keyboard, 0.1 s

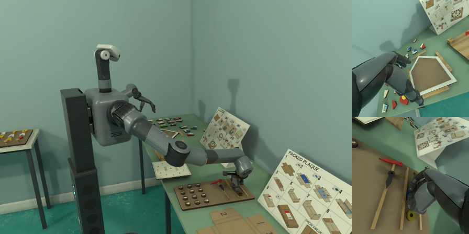R 301 818 1213, 1 100 0, 8 0 100, 0, tips 18 35 106, 25 55 107, 6 44 71, -13 40 63. L -236 616 1964, 1 100 -1, -91 0 -41, 96, tips 17 13 122, 29 -106 123, 6 -107 125, -18 -107 121. Base. Camera 830, -1 32 95, 100 2 0

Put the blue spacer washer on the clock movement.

R> w2 index 0 2 0 ring 0 1 0
